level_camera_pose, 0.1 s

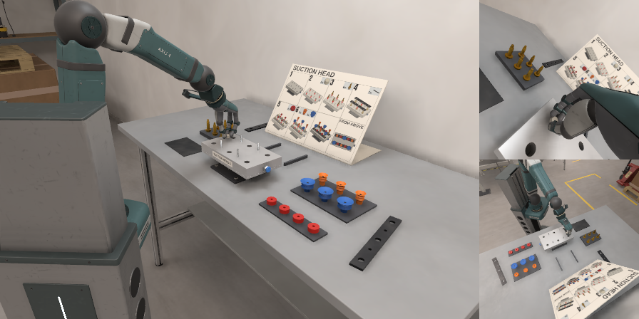R -45 414 1079, 0 100 0, 67 0 74, 7, tips 15 35 124, 24 57 126, 7 58 125. Base. Camera 511, 0 43 90, 100 1 0
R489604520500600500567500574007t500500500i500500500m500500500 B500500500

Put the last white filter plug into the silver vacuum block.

R492602522500600500567500574000t501508497i499495498m499496498
